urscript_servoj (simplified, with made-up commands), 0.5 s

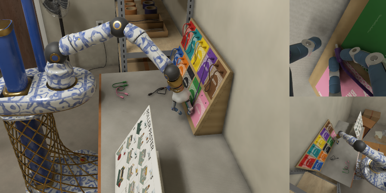R joints 0 64 -37 74 65 45 -59, 686 -192 58, 37 5 -93, 93 -4 37, 29, tips 0 -37 146, 5 11 144, -19 3 148. Torso joints 586. Base. Camera 326 -1332 963, 10 81 -57, 99 -13 -1
servoj([0.0022, 1.1114, -0.6460, 1.2849, 1.1416, 0.7771, -1.0260])
rq_move(203)
set_thumb([0.000, -0.037, 0.146])
set_index([0.005, 0.011, 0.144])
set_middle([-0.019, 0.003, 0.148])
set_torso([0.586])
set_base([0.000, 0.000, 0.0000])

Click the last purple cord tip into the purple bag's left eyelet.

servoj([-0.0044, 1.0938, -0.6651, 1.2594, 1.1112, 0.8089, -0.9819])
rq_move(192)
set_index([0.023, 0.007, 0.147])
set_middle([-0.013, 0.005, 0.147])
